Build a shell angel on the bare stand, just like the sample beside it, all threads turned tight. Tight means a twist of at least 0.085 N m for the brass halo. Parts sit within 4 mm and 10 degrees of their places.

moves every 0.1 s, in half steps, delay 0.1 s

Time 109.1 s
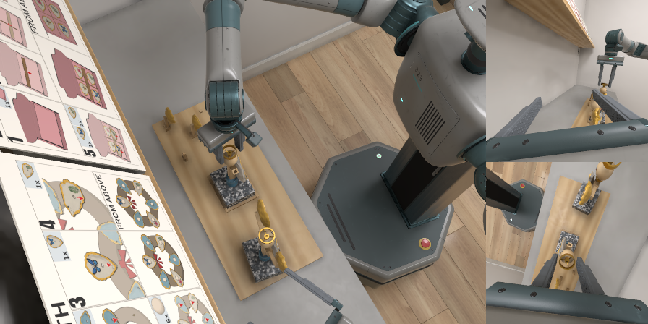C567 R491788381500600500427500432048e497723466 L513778293421507561558477578128e648795253

R502498504500344500500
R501498503500346500500e494524494
R501498503500346500500
R501498503500346500500
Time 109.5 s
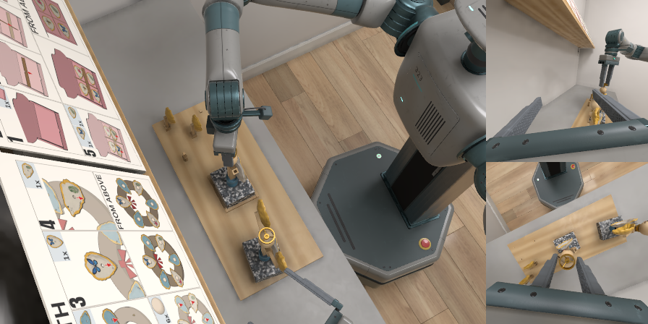C567 R491788381500600500500500400048e496728466 L513778293421507561558477578128e648795253

R502498501500358500500
R502500504500380500500
R501500503500416500500
R501498503500452500500e499502497
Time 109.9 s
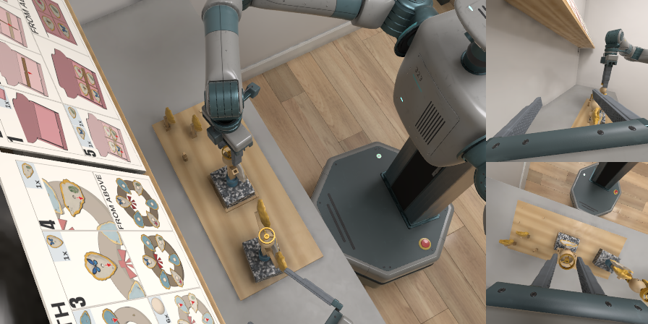C567 R491788381500600500566500425048e496731466 L513778293421507561558477578128e648795253

R502498504500478500500
hold
hold
hold
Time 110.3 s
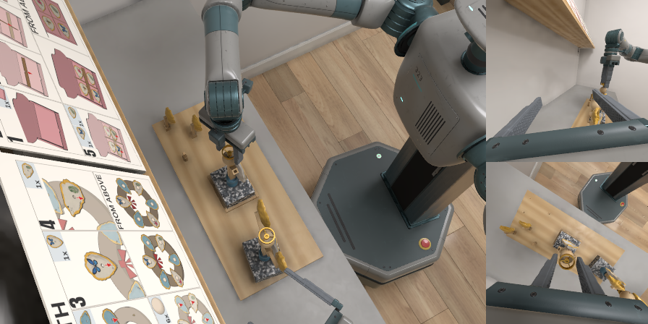C567 R491787381500600500577500436048e496731466 L513777293421507561558477578128e648795253

R501498503500500500486
hold
hold
R502498501500514500500
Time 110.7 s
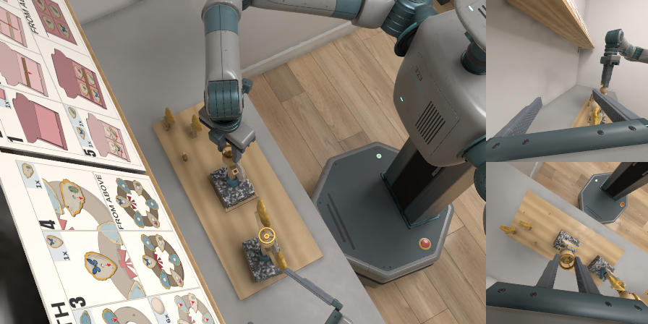C567 R491788381500600500577500436037e496731466 L513778293421507561558477578128e648795253

R502498501500536500495
R502498501500572500500
R502498501500606500500
R501498503500632500500
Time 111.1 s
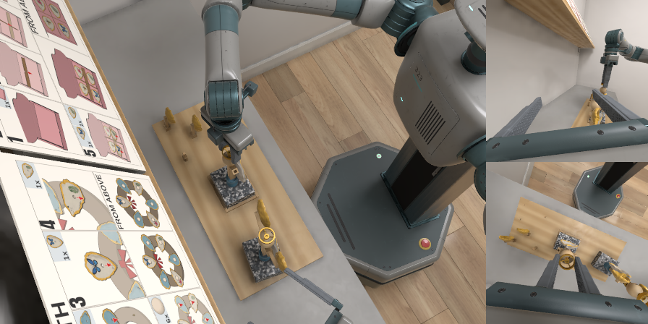C567 R491788381500600500561500421037e496730466 L513777293421507561558477578128e648795253

R501498503500646500500e504478501
R501498503500652500500
R501498503500656500500
R501498503500656500500
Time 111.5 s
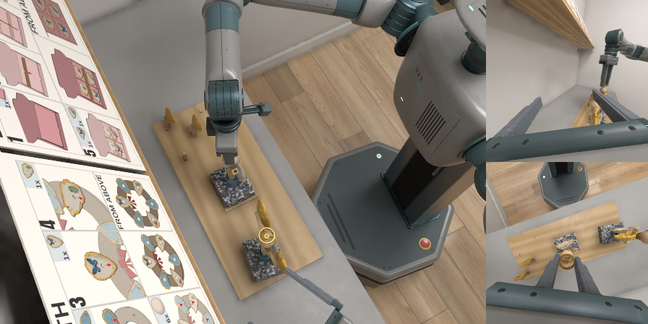C567 R491788381500600500490500400037e496728466 L513777293421507561558477578128e648795253

R501498503500656500500e507474497
R501498503500656500500
R502498504500656500500
R502498504501656498500
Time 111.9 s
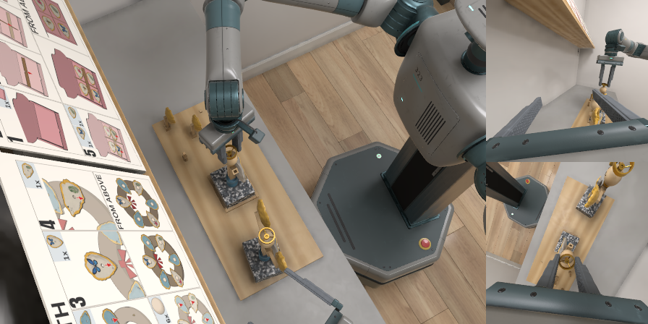C567 R491788381500600499420500440037e497724466 L513778293421507561558477578128e648795253

R502498504501654498500e508472496
R502498504501654498500
R502498504501656498500
R502498504501656498500
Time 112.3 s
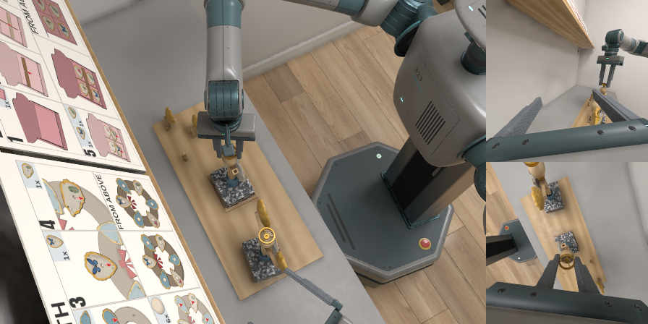C567 R491788381500600500401500517037e498719466 L513778293421507561558477578128e648795253

R502498504500656500500e512468493
R502498504500656500500
R504498505500656500500
R504498505500656500500
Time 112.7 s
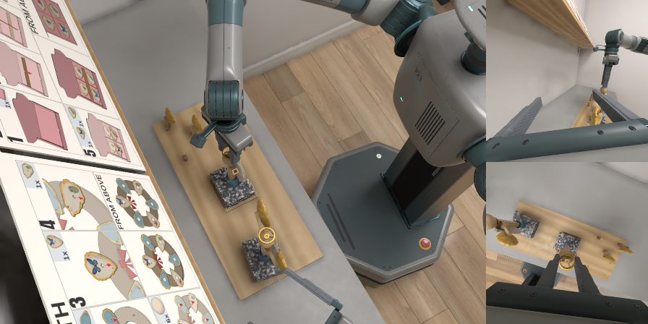C567 R491788381500600500446500584037e500714466 L513778293421507561558477578128e648795253

R502498504500654500500e514464490
R502500504501654498500
R503500502501654498500
R503500502501656498500
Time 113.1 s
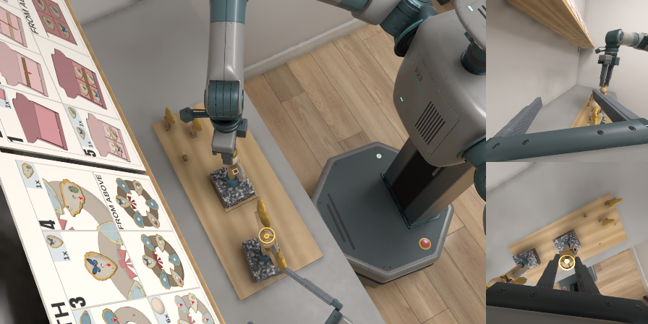C567 R491788381500600500524500597037e502709466 L513777293421507561558477578128e648795253

R503498502500656500500e520458485
R503498502500642500500
R503498502500618500500
R503498502500584500500
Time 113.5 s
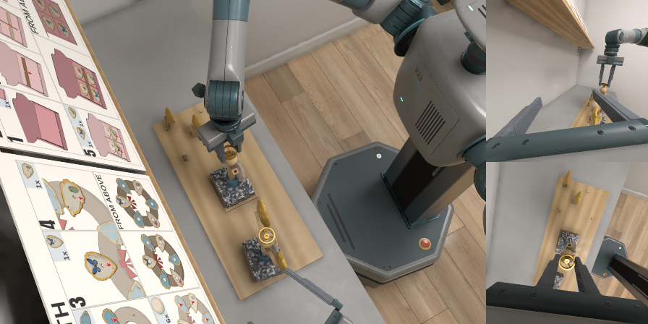C567 R491788381500600500586500551037e505703464 L513778293421507561558477578128e648795253

hold
hold
R503498502500508500500
hold
